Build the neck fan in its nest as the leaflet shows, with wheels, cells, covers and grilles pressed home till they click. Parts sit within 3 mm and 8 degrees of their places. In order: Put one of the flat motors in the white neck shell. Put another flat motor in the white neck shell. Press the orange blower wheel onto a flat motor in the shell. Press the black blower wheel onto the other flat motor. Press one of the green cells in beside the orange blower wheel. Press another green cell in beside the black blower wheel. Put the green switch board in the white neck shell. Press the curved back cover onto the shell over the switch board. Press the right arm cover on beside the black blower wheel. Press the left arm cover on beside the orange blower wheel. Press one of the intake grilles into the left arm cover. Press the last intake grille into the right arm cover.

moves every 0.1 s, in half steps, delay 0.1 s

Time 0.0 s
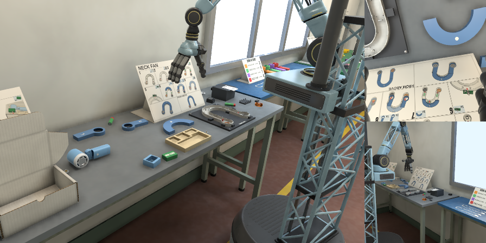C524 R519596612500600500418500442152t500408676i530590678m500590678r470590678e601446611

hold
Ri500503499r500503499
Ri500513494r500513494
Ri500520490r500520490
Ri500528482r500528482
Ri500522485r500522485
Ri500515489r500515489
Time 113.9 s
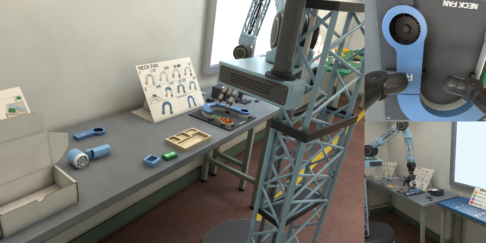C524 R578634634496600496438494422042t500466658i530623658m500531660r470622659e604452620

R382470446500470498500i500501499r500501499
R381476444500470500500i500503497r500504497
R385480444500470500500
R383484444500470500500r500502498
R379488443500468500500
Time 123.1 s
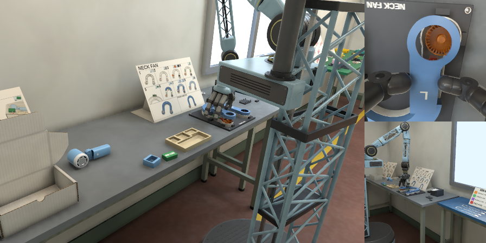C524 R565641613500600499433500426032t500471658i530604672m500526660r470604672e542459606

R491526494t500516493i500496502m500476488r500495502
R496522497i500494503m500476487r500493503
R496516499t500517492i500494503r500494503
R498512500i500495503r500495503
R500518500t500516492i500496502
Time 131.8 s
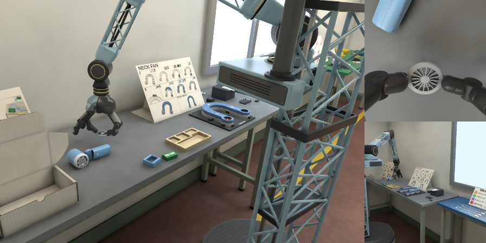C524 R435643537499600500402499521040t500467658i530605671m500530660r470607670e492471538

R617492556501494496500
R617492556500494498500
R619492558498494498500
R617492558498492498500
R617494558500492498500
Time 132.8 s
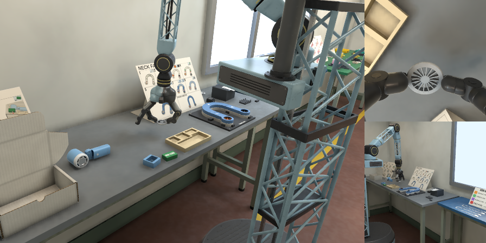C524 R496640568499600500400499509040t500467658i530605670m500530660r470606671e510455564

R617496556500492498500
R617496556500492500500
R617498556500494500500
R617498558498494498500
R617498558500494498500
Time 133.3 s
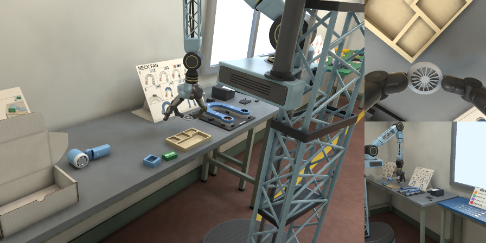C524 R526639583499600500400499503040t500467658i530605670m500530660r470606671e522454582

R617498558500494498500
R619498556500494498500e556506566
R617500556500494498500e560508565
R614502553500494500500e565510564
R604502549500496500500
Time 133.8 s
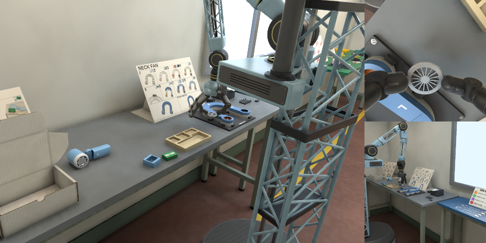C524 R556639598500600500400500496040t500467658i530605670m500530660r470606671e538456600

R580502538500498498500
R552504527
R524504513
hold
hold
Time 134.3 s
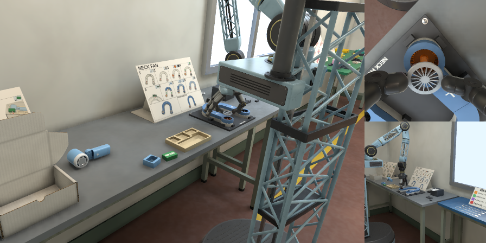C524 R571639606500600500400500495040t500467658i530605670m500530660r470606671e546457607

hold
R500506488
R502514480
R500522480
R500526490m500496499
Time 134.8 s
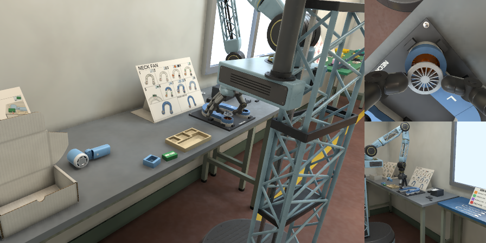C524 R572641603500600500400500495040t500467658i530605670m500530660r470606671e541461607

R501518496t500501500m500499500
Rt500499500m500501500
hold
Rt500498500m500502500
Rt500498500i500506497m500502500r500505497
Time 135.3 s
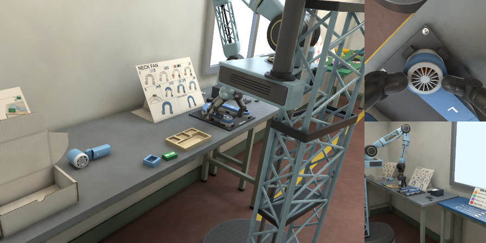C524 R571644602500600500400500495042t500466658i530605670m500531660r470606671e539464608

Ri500511493r500512492
Ri500512492r500514490
Ri500515489m500499500r500514489
R500492500t500499500m500498499
R500486498t500501500i500502499m500496499r500501499
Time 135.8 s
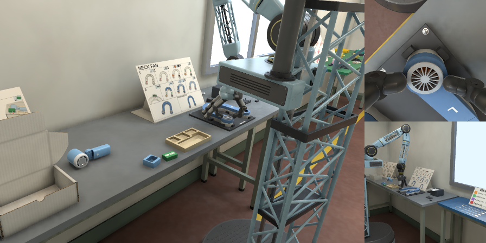C524 R571644602501600500400501495044t500465658i530623658m500532660r470622659e539463607

Ri500501499m500497500r500502498
R500496500t500503499m500497500
Ri500502498
Rm500499500
Rt500503499i500501499m500497499r500498502
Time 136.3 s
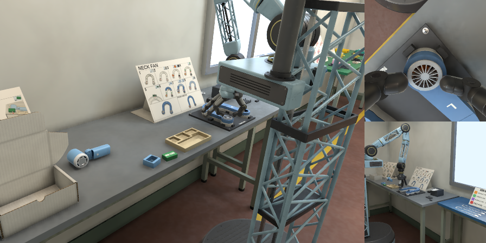C524 R571642602500600500400500495038t500467658i530622659m500528660r470624657e540462607

Rt500502500i500503497m500499500r500501500
R500506500t500501500i500503497m500499500
R500512500t500502500i500500499m500497499r500496504
R500516500t500500501i500503497m500500501r500499500
R500516500t500502500i500503497m500501500r500502498
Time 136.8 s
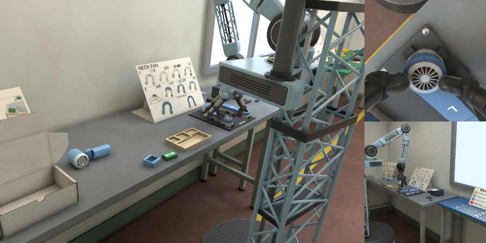C524 R571644602501600500400501495033t500469657i530619662m500526658r470621661e539464607

R500520500t500501501i500503497m500503502
R498524500i500503497r500503497
R498522500i500505495m500500502r500503497
R498518502500500502500t500501502i500503498m500498502r500499501
R498510502t500501502i500501500r500498502
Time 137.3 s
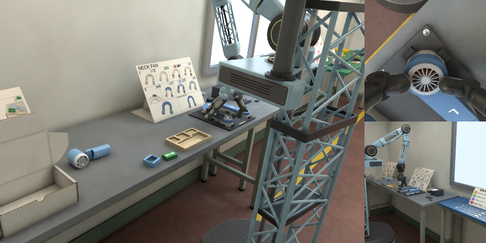C524 R572645602500600500400500495034t500470655i530618663m500527656r470620661e539465608

R498500500
R498492500t500500502m500500502r500499500
R500490500t500498502i500504497m500503502r500504497
R502490500t500497501m500505502r500507494
Ri500505495
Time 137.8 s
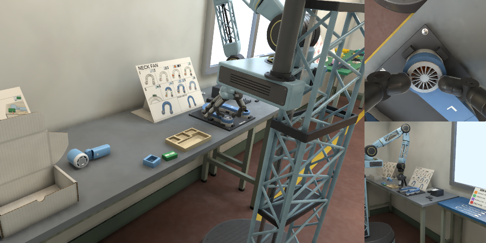C524 R571643602500600500400500495036t500469658i530620661m500528660r470621660e540463607

Ri500504496
hold
hold
R499492504t500496500i500501499m500504500
R498486512
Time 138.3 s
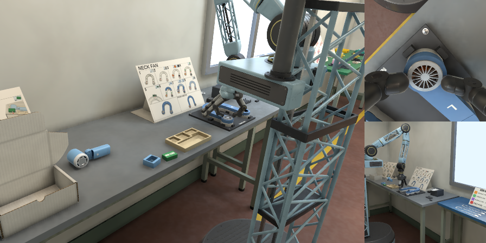C524 R571642602500600500400500495040t500467658i530624657m500531660r470625657e541462607

R493484535
R492488560
R493490574e573474523
R498492571e582480529
R496490569
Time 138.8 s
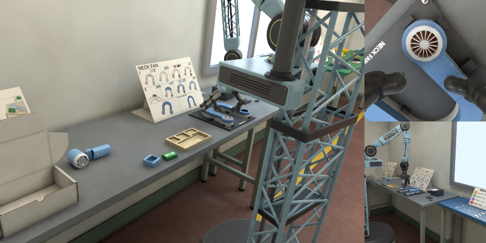C524 R570639616500600500400500495047t500464658i530624657m500534660r470625657e556455611

R499490567500500500500
R501490566
R502488564
R504486562e592498520
R507486569500494502500e578500516
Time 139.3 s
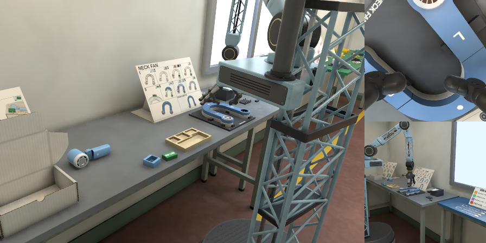C524 R570636633501600500400500495047t500464658i530624657m500534660r470625657e582453619

R509482587500484500500e581504514
R514478605502474500500e585508515
R518474614500468502500e593514515
R520472616500466502500e599522516
R521470620500464500500e596530517
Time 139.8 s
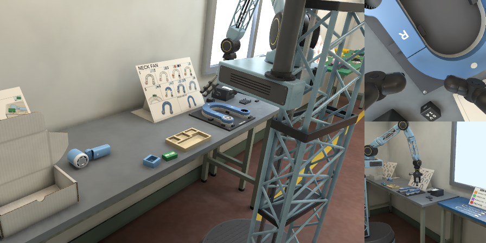C524 R573630660500600499404500472047t500464658i530624657m500534660r470625657e605456623

R522470623502464500500
R516476624502464500500
R509482626502462500500
R493492627500462500500
R477504624500462500500
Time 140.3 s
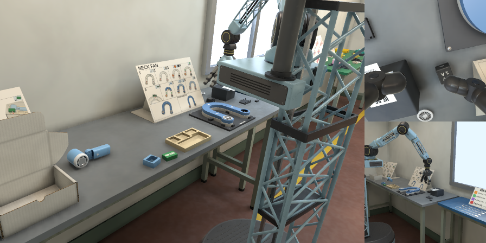C524 R575624692500600499419500441047t500464658i530624657m500534660r470625657e621470630

R453522615502462500500
R436536604504462501500
R423548591504462499500
R416556581502464498500
R413562568502466498500e432612533
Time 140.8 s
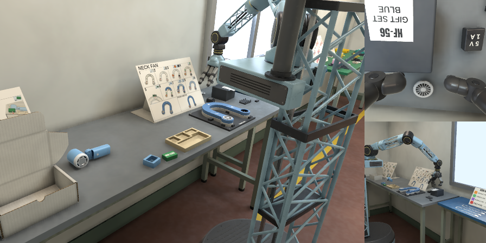C524 R560633718500600499443499418047t500464658i530624657m500534660r470625657e612496641

R417562559504468501500
R437554540504478501500
R456540524504490499500
R478524510504496499500
hold
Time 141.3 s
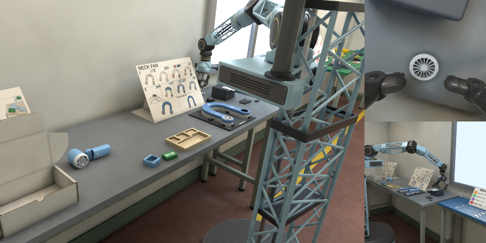C524 R546645728500600499458499409047t500464658i530624657m500534660r470625657e599516645

R498500502
hold
R498502500
R502520498
R504540499
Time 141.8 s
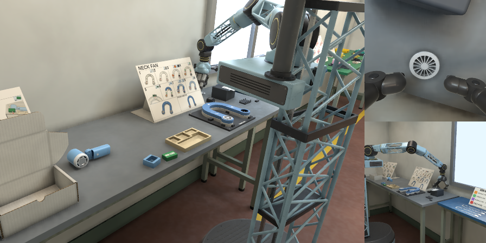C524 R546647728500600500458500409047t500464658i530624657m500534660r470625657e599517645

R502546500
R500536502
R500518500
hold
hold
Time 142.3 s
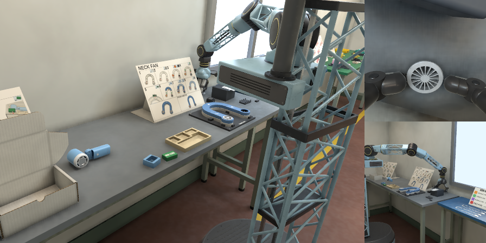C524 R546654728500600500458500409047t500464658i530624657m500534660r470625657e598523645

Rm500499499
Rt500504500m500496499
Rm500495500
Rm500495500
Rt500504500m500495500
Rt500502500i500499501m500498499r500499501
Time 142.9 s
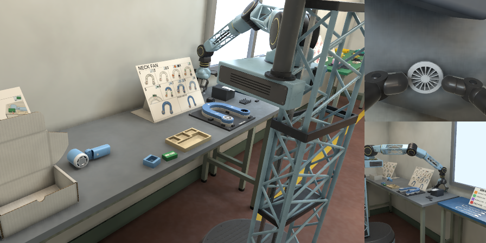C524 R546654728500600500458500409040t500467658i530624657m500531660r470625657e598522645

Ri500496504r500497502
Ri500495504r500496503
Ri500494505r500497503
Ri500495504r500495504
hold
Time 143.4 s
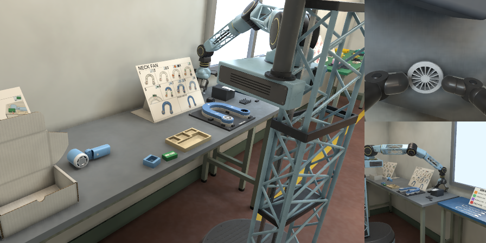C524 R546654728500600500458500409040t500467658i530618662m500531660r470621661e598522645

Ri500497502m500497499
Rt500503499i500495504m500496499r500494504
Ri500493505r500493505
Ri500493505r500492505
R500498500r500493504
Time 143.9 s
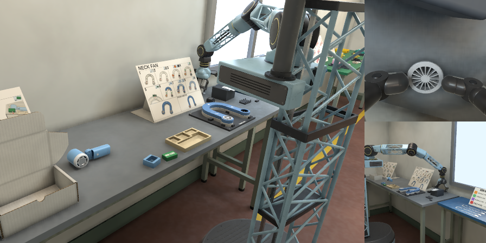C524 R546654728500600500458500409040t500467658i530611667m500531660r470611667e598522645

R502486498i500495503r500495503
R506470499t500503500m500497499r500496503
R519442496500498500500t500502500i500497502m500498499
R524432493t500502500i500498501m500498500
R517456495t500501500i500518487m500498501r500518487
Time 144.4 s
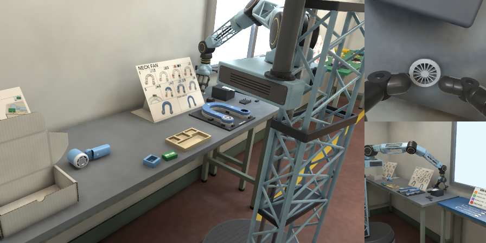C524 R549644727500600501459501409032t500471657i530606670m500526659r470606671e602513645

R505488497t500504500m500497501r500519486
Rm500496501
Rt500504500m500496500
Rt500504500m500495500
Rm500495500
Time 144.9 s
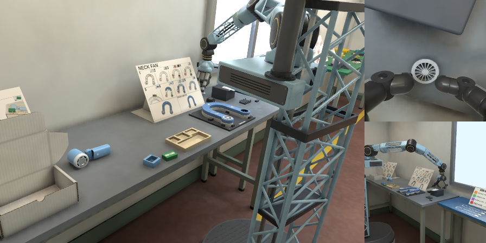C524 R550642727500600500459500409023t500475658i530624657m500521660r470625657e603512644

Rt500503500m500495500
Rt500503500m500495500
Rt500504500m500495500
Rt500504500m500495500
Rt500504500m500495500
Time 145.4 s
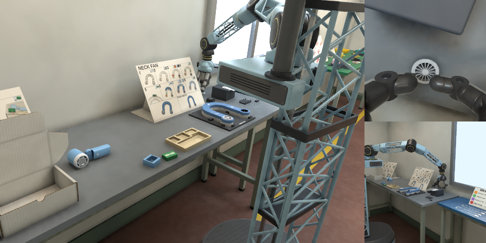C524 R550643727500600500459500409011t500479658i530624657m500514660r470625657e603512644

Rt500504500m500495500
Rt500505499m500495500
Rt500505499m500496500
Rt500500499m500506500
R498500500t500495500m500511500
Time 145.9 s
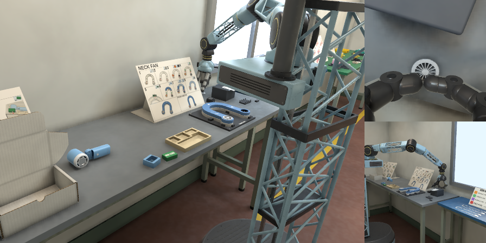C524 R550643727500600500459500409001t500485658i530624657m500509660r470625657e603512644

R496502501t500491500m500514500
R494504501t500489501m500513500
R494506501t500488500m500512500
R493506503t500487500m500512500
R493508503t500489500m500510500
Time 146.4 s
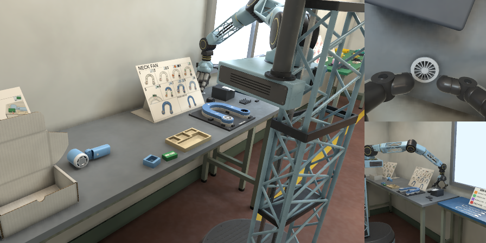C524 R548644727500600500459500409034t500471658i530624657m500528660r470625657e601513645

R491510502
R491512502
R494512501500502500500
R496514501
R496512501
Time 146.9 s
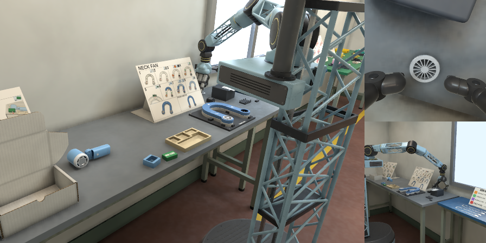C524 R547647728500600500458500409048t500463658i530624657m500534660r470625657e599516645

R498510502
R498508500
R500508500
R500506500
R500506500
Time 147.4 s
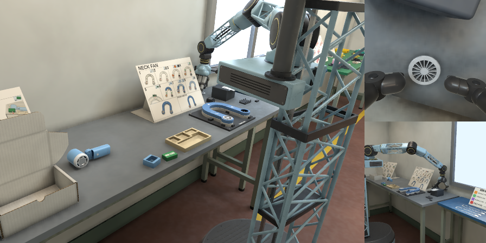C524 R546649728500600500458500409048t500463658i530624657m500534660r470625657e598518645

R500510498
R500516498
R500520500
R500518500
R500514500
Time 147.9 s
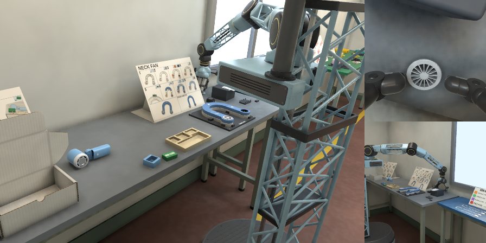C524 R546653728500600500458500409048t500463658i530624657m500534660r470625657e597521645

R502510500
hold
hold
Rt500502500m500498500
Rt500505500m500495500
Rt500504500
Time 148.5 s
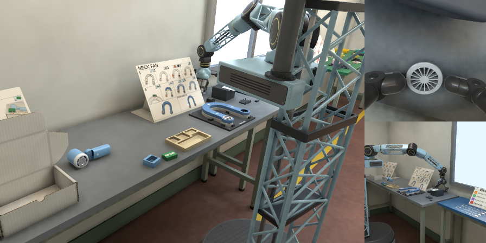C524 R546654728500600500458500409045t500465658i530624657m500533660r470625657e597522645

Rm500495500
Rt500504500m500495500
Rt500502499i500499500m500498499r500498501
Ri500498502r500496503
Rt500502499i500497503r500494505
Ri500499501
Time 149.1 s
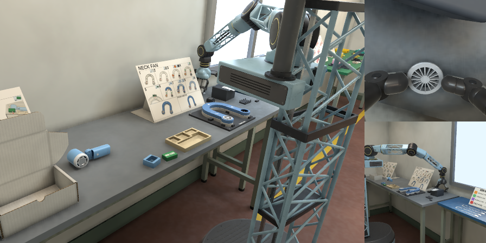C524 R546654728500600500458500409041t500467658i530621660m500531660r470622659e597522645

Ri500499501r500495504
hold
R500496498i500498501m500497499r500497503
R501480496t500503499i500497502m500496499r500495504
R504460493i500497503r500493505
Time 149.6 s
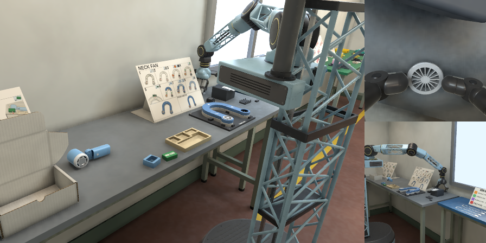C524 R546654728500600500458500409041t500467658i530619662m500531660r470617664e598521645

R514430482i500492505r500497502
R529412469i500492506r500497502
R546400454500496500500i500493505m500495498r500496502e566386478
R561402441498494500500i500494504
R575414431498492502500
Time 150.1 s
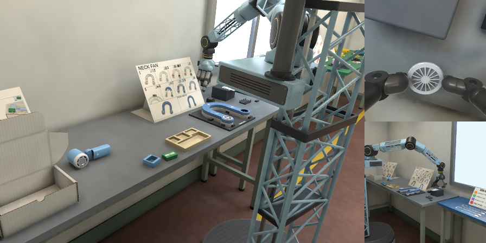C524 R553634720500600501460501409040t500467658i530610668m500531660r470609669e610496641

R583434421498492502500i500498501r500497502
R587458409498492500500i500498501
R585476401496492499500e575426454
R580494394496492499500
R575506389498492502500
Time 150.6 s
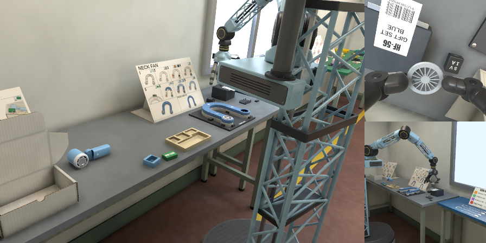C524 R575622698500600501466501406040t500467658i530606671m500531660r470605671e629472629

R564516382498492502500
R555520378498492500500
R545526376498492500500
R539528375498492500500e505466476
R531532374496492499500
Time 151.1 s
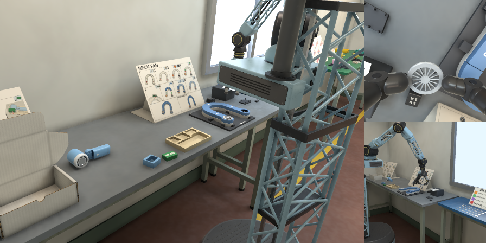C524 R590627668500600501473501404040t500467658i530606671m500531660r470605671e634459620

R523532376496492499500
R511532392498494500500
R506530409498496500500
R504530427498496500500e443500511
R501532445e468514516
